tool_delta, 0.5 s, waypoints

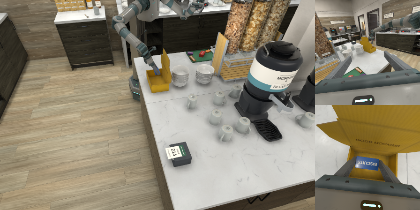R -3 982 1433, 46 88 12, 23 1 -97, 88. L 379 733 2157, -43 18 -88, -90 -3 44, 128. Base. Camera 1110, 0 70 71, 100 0 0

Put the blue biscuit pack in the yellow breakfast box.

R504548521499499500499 L500501500500500500500 B500500500
